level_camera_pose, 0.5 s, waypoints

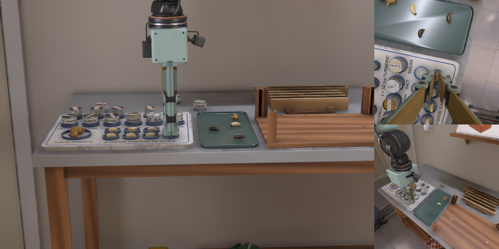R -46 431 1410, 0 100 0, 9 0 -100, 12. Camera 472, 0 29 96, 100 1 0
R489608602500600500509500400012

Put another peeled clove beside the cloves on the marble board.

R488608603501600500509500400020
